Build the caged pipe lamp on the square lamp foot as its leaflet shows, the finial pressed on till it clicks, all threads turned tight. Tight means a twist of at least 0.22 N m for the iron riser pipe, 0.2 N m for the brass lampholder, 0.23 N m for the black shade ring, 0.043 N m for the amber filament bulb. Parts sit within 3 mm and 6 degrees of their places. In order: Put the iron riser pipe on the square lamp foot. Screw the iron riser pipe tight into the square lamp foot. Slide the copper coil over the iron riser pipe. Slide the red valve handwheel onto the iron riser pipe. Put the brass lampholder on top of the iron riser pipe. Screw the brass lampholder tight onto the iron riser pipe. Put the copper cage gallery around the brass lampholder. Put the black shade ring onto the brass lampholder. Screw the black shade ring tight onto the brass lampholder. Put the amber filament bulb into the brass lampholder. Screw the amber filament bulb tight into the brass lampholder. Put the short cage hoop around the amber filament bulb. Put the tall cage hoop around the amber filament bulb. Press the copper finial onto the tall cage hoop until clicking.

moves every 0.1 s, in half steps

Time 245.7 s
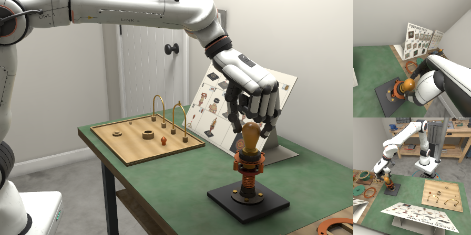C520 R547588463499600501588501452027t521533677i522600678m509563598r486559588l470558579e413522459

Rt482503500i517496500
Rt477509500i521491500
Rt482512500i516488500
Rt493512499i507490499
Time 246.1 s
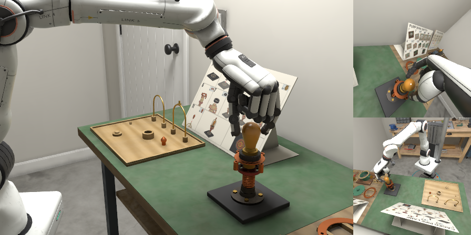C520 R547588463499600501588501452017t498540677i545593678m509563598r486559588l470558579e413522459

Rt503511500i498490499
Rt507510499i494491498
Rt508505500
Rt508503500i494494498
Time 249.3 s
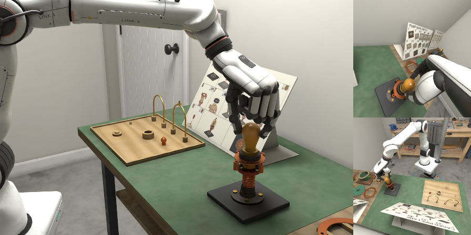C520 R547589462499600501588501452022t521536677i522597678m509563598r486559588l470558579e413522459

Rt501496499i499505500
Rt497496499i502504500
Rt489499500i510501500
Rt481505500i519495500
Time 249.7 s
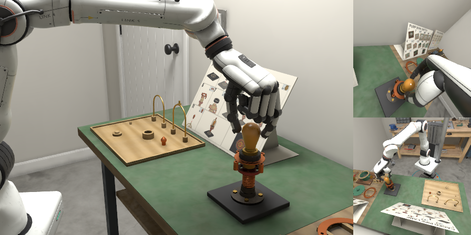C520 R547588463499600501588501452028t518532676i525601678m509563598r486559588l470558579e413522459

Rt478511500i522490500
Rt485512500i515489500
Rt495511500i504490499
Rt504510500i496490499
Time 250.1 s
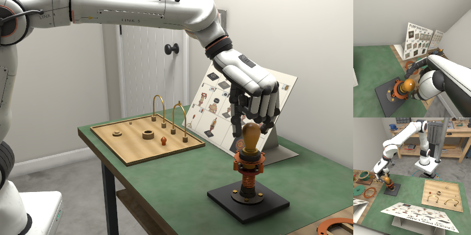C520 R547588463499600501588501452010t496544677i547589678m509563598r486559588l470558579e413522459

Rt508510499i494490498
Rt508505500i495493498
Rt508504500i494494498
Rt510502500i493496498
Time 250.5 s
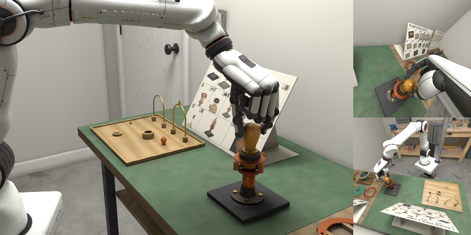C520 R547588463499600501588501452007t499547676i545587678m509563598r486559588l470558579e413522459

Rt512502499i491496498
Rt513502499i489496498
Rt514503499i488496498
Rt515505498i489495497
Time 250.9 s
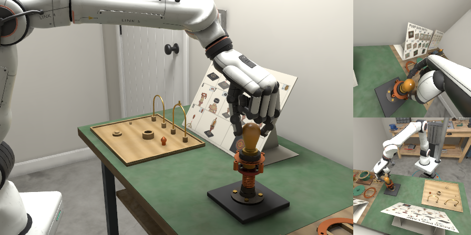C520 R548588462499600501588501452019t510539677i533595678m509563598r486559588l470558579e413522459

Rt513507498i490493498
Rt510508498i493492498
Rt505499500i496501500
Rt502496500i499504500
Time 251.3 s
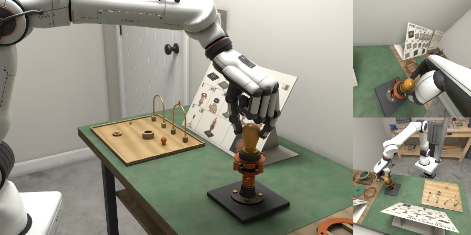C520 R547589462499600501588501452023t521536677i522597678m509563598r486559588l470558579e413522459

Rt500496500
R497500499t493498500i507502500
Rt484502500i516497500
Rt477508500i521492500
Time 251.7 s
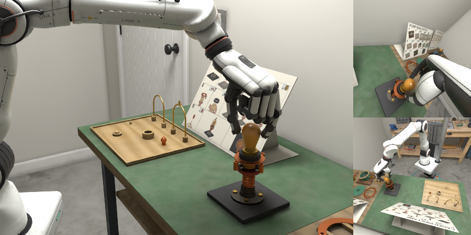C520 R547589463499600501588501452027t514533677i530600678m509563598r486559588l470558579e413522459

Rt480512499i518489499
Rt491512499i509490499
Rt501511499i499490499
Rt507510500i494490499
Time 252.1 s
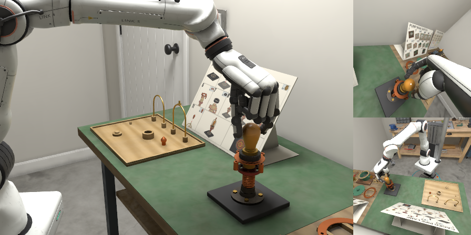C520 R547589463499600501588501452008t497546676i547588677m509563598r486559588l470558579e413522459

Rt508506501
Rt508504500i495494498
Rt509502500i493495498
Rt511502499i492496498
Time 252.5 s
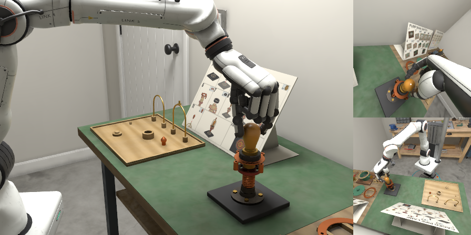C520 R547589463499600501588501452009t500546677i543589678m509563598r486559588l470558579e413522459

Rt513501499i490497498
Rt514502499i489496498
Rt515504498i488495497
Rt514506498i489493498
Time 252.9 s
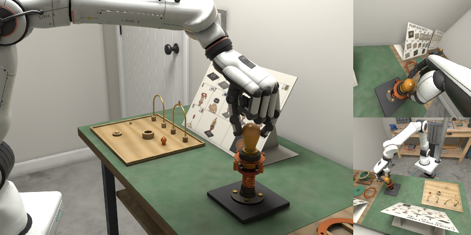C520 R547589462499600501588501452020t512538677i531596678m509563598r486559588l470558579e413522459

Rt512508498i492492498
Rt506499500i495500500
Rt503497500i498502500
Rt501495500i499504500
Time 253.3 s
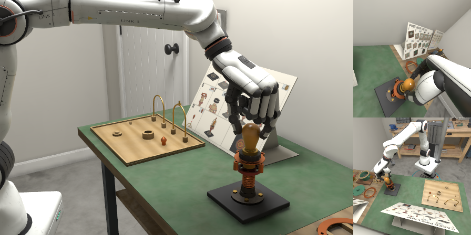C520 R547589462499600501588501452024t521535677i522598678m509563598r486559588l470558579e413522459

Rt497497500i504503500
Rt487500500i512500500
Rt479507500i520494500
Rt478511499i521489499
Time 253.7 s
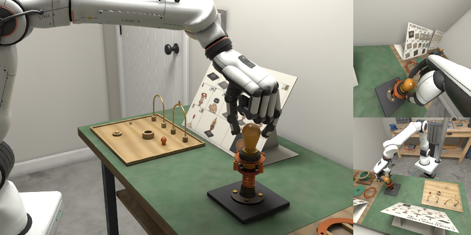C520 R547589463499600501588501452026t509534677i535599678m509563598r486559588l470558579e413522459

Rt487512499i513489499
Rt497511500i502490499
Rt505510500i495490499
Rt507509500i493491499
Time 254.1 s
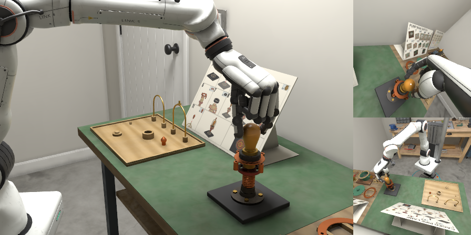C520 R547589463499600501588501452008t497546677i546588678m509563598r486559588l470558579e413522459

Rt508504500i495493499
Rt508503500i494495498
Rt510502500i493496498
Rt511502499i490497498
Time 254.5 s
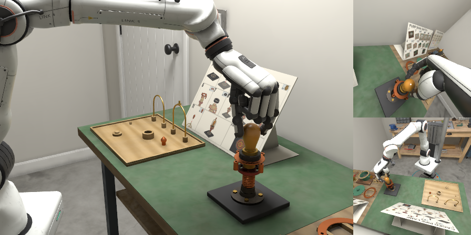C520 R547589463499600501588501452010t502545677i542590678m509563598r486559588l470558579e413522459

Rt513502499i489496498
Rt514503498i488495497
Rt514505498i489494498
Rt513507498i491493498
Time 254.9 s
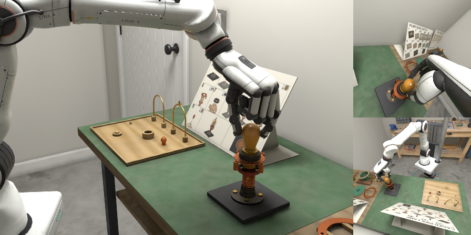C520 R547589462499600501588501452021t514537677i528596678m509563598r486559588l470558579e413522459

Rt510509498i494492498
Rt504498499i497501499
Rt501495500i499504500
Rt499496500i502504500
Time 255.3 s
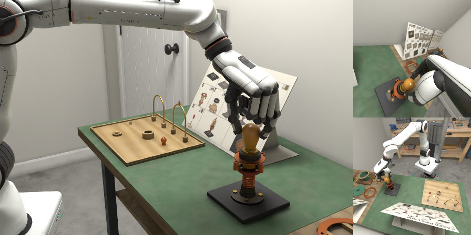C520 R547589463499600501588501452025t521534677i522599678m509563598r486559588l470558579e413522459

Rt491498500i508502500
R499500498t482504500i517496500
Rt477510500i521491500
Rt483512500i517488500
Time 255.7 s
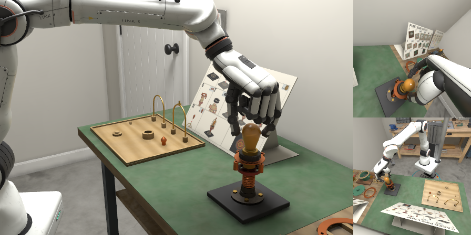C520 R547589463499600501588501452023t504536677i539597678m509563598r486559588l470558579e413522459

Rt493511499i507490499
Rt503511500i498490499
Rt507510499i494491498
Rt508505500i494493499
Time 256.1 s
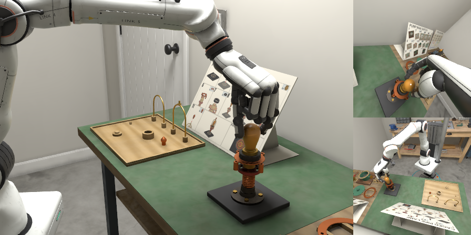C520 R547589463499600501588501452006t498548677i545587678m509563598r486559588l470558579e413522459

Rt508504500
Rt509503500i493495498
Rt511502499i492496497
Rt513502499i489497498
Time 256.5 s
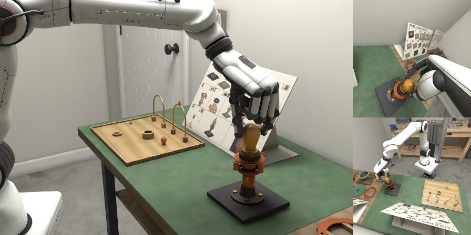C520 R547589463499600501588501452012t503543677i541591678m509563598r486559588l470558579e413522459

Rt514503498i488496498
Rt514504498i488495498
Rt513507498i490493498
Rt511508498i493492498
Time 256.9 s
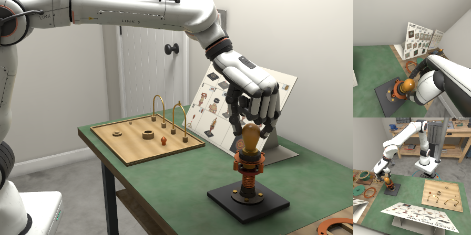C520 R547589462499600501588501452021t515537677i528596678m509563598r486559588l470558579e413522459

Rt506500500i496501500
Rt502497500i498504500
Rt501496500i500505500
Rt495497499i505503499
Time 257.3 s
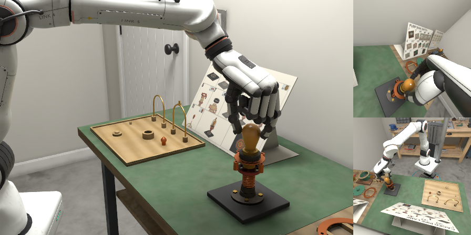C520 R547589463499600501588501452026t521534677i522599678m509563598r486559588l470558579e413522459

Rt486501500i514498500
Rt478508500i521492500
Rt479512500i520489500
Rt489512499i511490499
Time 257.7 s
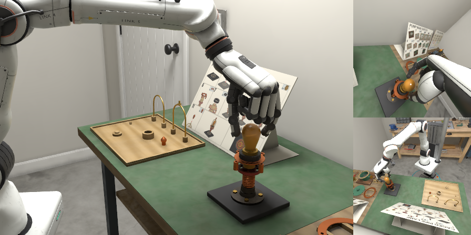C520 R547589463499600501588501452019t500538677i544594678m509563598r486559588l470558579e413522459

Rt500511499i501490499
Rt506510500i494490499
Rt507508500i493491499
Rt507504500i494494498
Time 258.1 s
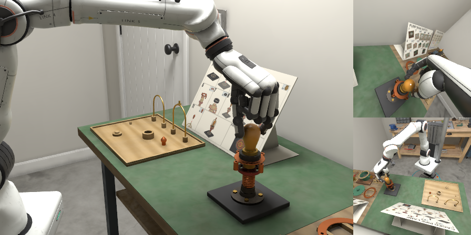C520 R547589463499600501588501452006t498547677i545587678m509563598r486559588l470558579e413522459

Rt509503500i494495498
R496500498t511502500i493496498
Rt513502499i491497498
Rt514502499i489496498
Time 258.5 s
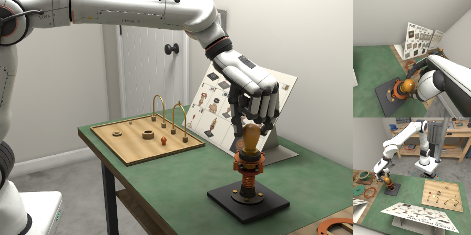C520 R547589463499600501588501452014t504542677i540592678m509563598r486559588l470558579e413522459

Rt515504498i488495497
Rt514506498i489494498
Rt512507498i491492498
Rt509509498
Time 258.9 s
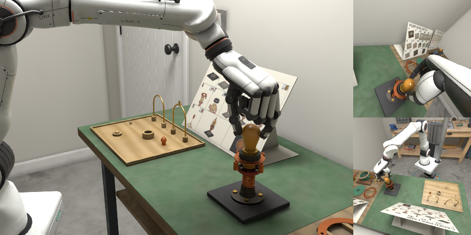C520 R547589462499600501588501452022t519537677i525597678m509563598r486559588l470558579e413522459

Rt503498500i497502500
Rt501495500i499505500
Rt497496500i502504500
R499498498501500502500t489499500i510501500
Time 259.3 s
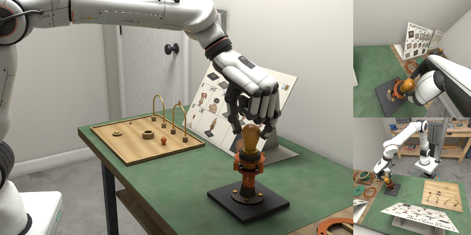C520 R547589463499600501588501452028t521533677i522601678m509563598r486559588l470558579e413522459

R499500498t480505500i519495500
Rt478511499i522490499
Rt485512499i515489499
Rt495511499i504490499
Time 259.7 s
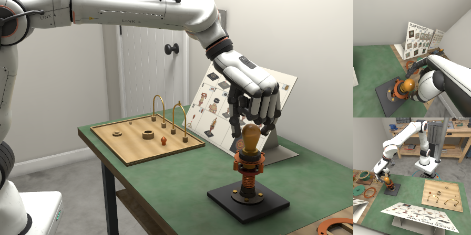C520 R547589463499600501588502452015t497541676i546592678m509563598r486559588l470558579e414522459

Rt504510500i496490499
Rt508509500i494490499
Rt508505501i495493499
Rt508503500i494494498
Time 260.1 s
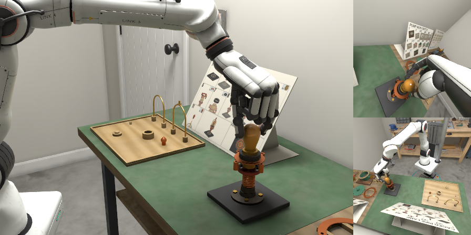C520 R547589463499600501588502452006t499547677i545587678m509563598r486559588l470558579e414522459

Rt510502500i493496498
Rt512502499i491497498
Rt513502499i489497498
Rt514503498i488496497
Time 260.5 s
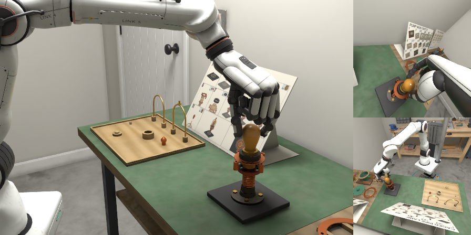C520 R547589462499600501588502452016t506541677i537593678m509563598r486559588l470558579e414522459

Rt515505498i489494498
Rt514507498i491493498
Rt511508498i493492498
Rt505499500i496501500
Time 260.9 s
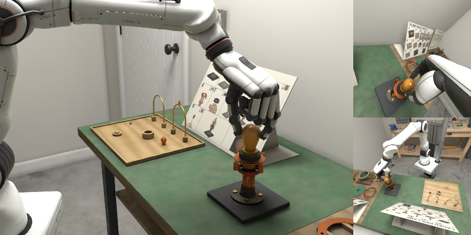C520 R547589462499600501588502452022t520536677i523597678m509563598r486559588l470558579e414522459

Rt502496500i499504500
Rt500496500i501505500
Rt493498500i507502500
Rt483502500i515497500
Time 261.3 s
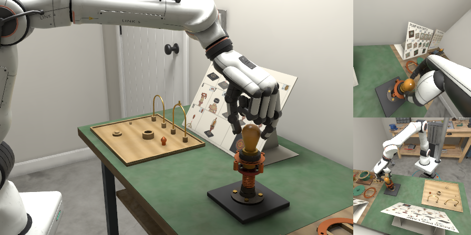C520 R547589463499600501588502452028t520532677i524601678m509563598r486559588l470558579e414522459

Rt477509500i521491500
Rt480512500i518489500
Rt491511499i509490499
Rt501511499i499490499
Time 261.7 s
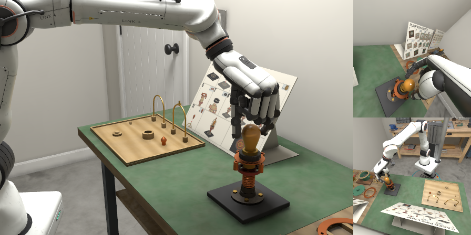C520 R547589463499600501588502452012t495543677i547590678m509563598r486559588l470558579e414522459

Rt507510499i494490498
Rt509506501
Rt508503500i494494498
Rt509502500i493495498
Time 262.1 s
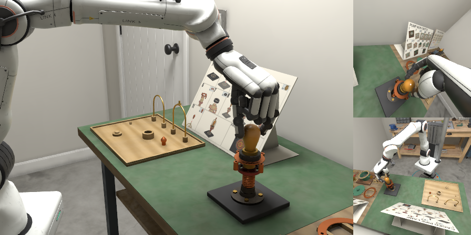C520 R547589463499600501588502452007t499547677i544588678m509563598r486559588l470558579e414522459

Rt511502499i492496498
Rt512502499i490496498
Rt514503499i489496498
Rt515504499i489495498
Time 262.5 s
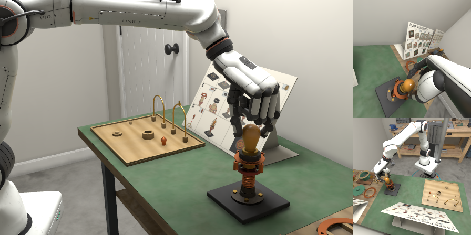C520 R547589462499600501588502452017t508540677i535594678m509563598r486559588l470558579e414522459

Rt514506498i490494498
Rt512508498i492492498
Rt506500499i494501499
Rt503497499i497503499
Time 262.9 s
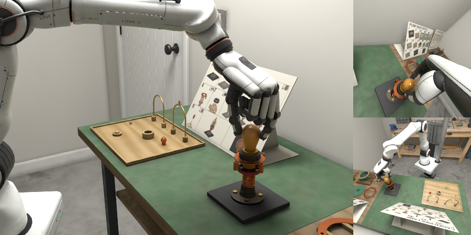C520 R547589462499600501588502452022t520536677i523597678m509563598r486559588l470558579e414522459

Rt501496499i499505500
R498498501t497497500i504503500
Rt488500500i513500500
Rt479506500i520493500
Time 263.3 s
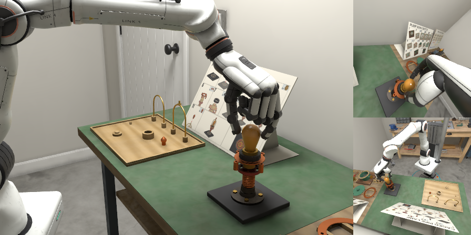C520 R547589463499600501588502452028t517532676i527601678m509563598r486559588l470558579e414522459

Rt478511500i520489500
Rt486512500i512489500
Rt498511500i503490499
Rt506511500i496490499
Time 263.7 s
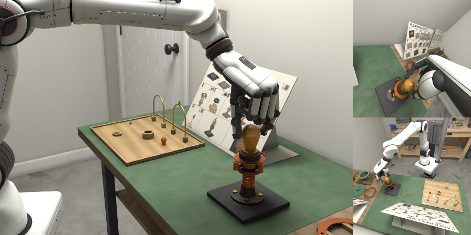C520 R547589463499600501588502452010t496545677i547588678m509563598r486559588l470558579e414522459

Rt508509499i494491498
Rt508505500i494493499
Rt509503500i494495498
Rt510502500i492496498
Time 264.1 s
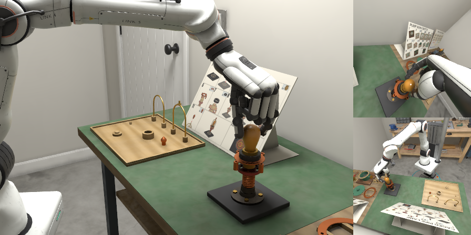C520 R547589463499600501588502452009t500546677i544588678m509563598r486559588l470558579e414522459

Rt512502499i491496497
Rt513503499i489496498
Rt514504498i489495498
Rt514505498i489494498
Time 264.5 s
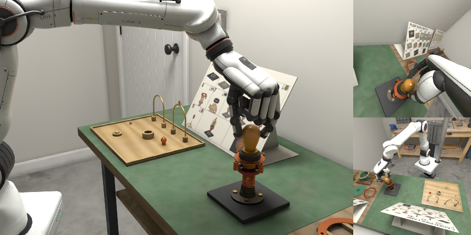C520 R547589463499600501588502452019t511539677i533595678m509563598r486559588l470558579e414522459

Rt513507498i491493498
R497496499t510508498i493492498
Rt504499500i496502500
Rt501496500i499504500
